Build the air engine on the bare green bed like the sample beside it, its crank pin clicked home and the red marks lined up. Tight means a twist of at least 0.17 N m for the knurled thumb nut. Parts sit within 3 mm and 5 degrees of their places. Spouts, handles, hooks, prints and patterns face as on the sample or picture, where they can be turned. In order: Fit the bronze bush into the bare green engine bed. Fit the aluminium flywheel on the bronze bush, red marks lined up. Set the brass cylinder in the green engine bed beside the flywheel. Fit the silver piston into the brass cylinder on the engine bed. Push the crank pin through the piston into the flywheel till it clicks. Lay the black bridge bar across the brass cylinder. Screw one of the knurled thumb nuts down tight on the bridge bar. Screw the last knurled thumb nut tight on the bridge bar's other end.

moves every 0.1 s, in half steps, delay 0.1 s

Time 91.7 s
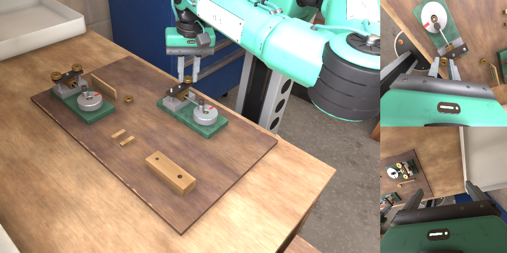C542 R395561456500600500431500572110e412530545 L503608410500600500401500489024e560554337

L502498500500562500500
L502498500498588500500e500496498
L502498500498600502500
L502498500500606502500
L502498500500608502500e502498500
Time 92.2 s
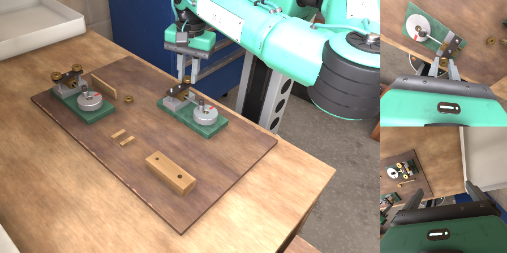C542 R395561456500600500431500572110e412531544 L503608410500600499415500553024e559554337

L502498500500608502500
L502498500498610502500
L502498500498610502500
L502498500500610500500
L502498500500608500500e500498500
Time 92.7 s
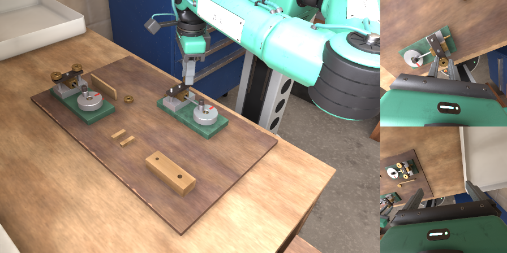C542 R395561456500600500431500572110e412530544 L503608410499600499488501599024e560554337

L502498500498610502500
L502498500498610502500
L502498500498608500500
L502498500498608500500e500496498
L502498502498608502500
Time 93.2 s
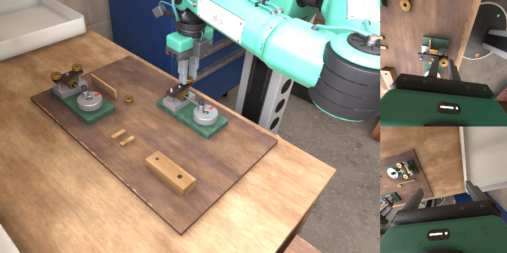C542 R395561456500600500431500572110e412531544 L503608410499600500576501565024e560554337

L502498502498608502500
L502498502500610502500
L502498502500610502500e500498500
L502498502500608502500
L502498502500610502500
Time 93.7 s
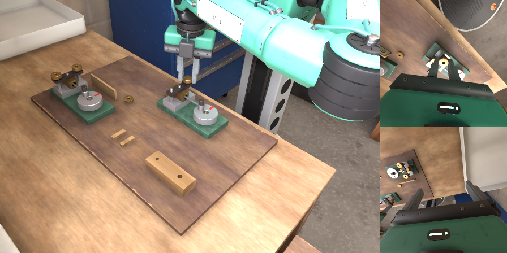C542 R395561456500600500431500572110e412530545 L503608410500600500593500463024e560553337

L502498502500610502500
L502498502500610502500e502496498
L502498502500608502500
L502498502500608502500
L502498502500610502500
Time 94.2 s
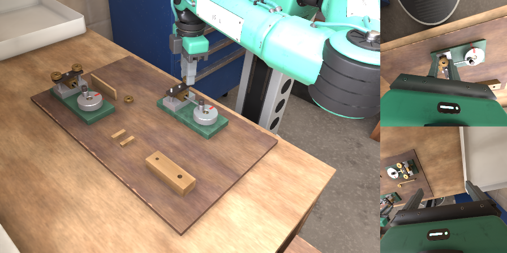C542 R395561456500600500431500572110e412530545 L503608410500600500530500405024e559553337

L502498502500608502500
L502498502500604502500
L502498502500584502500e504498497
L502498502500554500510
L502498502500512500500
